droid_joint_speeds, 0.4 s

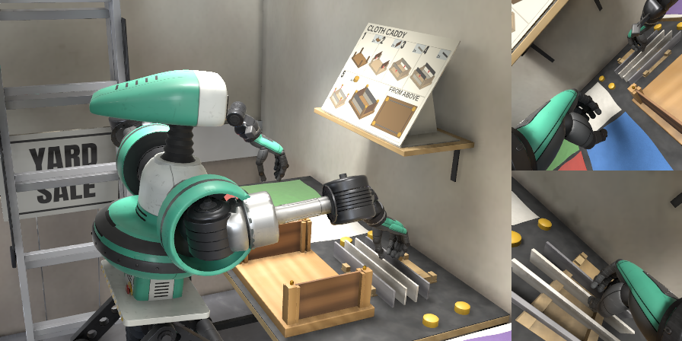R joints 105 9 -119 70 -114 47 -107, 647 22 878, 5 0 -100, 99 11 5, 15, tips 15 31 124, 22 62 126, 3 62 125, -13 62 121, -28 64 109. L joints 92 97 -73 129 83 -65 25, 428 327 1028, 0 0 -100, -98 18 0, 30, tips 15 -25 125, 21 -70 126, 4 -70 125, -13 -69 121, -28 -72 109. Torso joints 241. Base. Camera -305 -1227 1660, 38 86 -34, 92 -40 2

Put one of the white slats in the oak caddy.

[-0.04, -0.01, -0.02, -0.02, -0.05, -0.03, 0.04, 0.84, 0.000, 0.000, 0.000, 0.000, 0.000, 0.000, 0.000, 0.000, 0.000, 0.000, 0.000, 0.000, 0.000, 0.000, 0.000, 0.00, 0.00, 0.00, 0.00, 0.00, 0.00, 0.00, 0.68, 0.000, 0.000, 0.000, 0.000, 0.000, 0.000, 0.000, 0.000, 0.000, 0.000, 0.000, 0.000, 0.000, 0.000, 0.000, 0.000, 0.000, 0.000, 0.000]
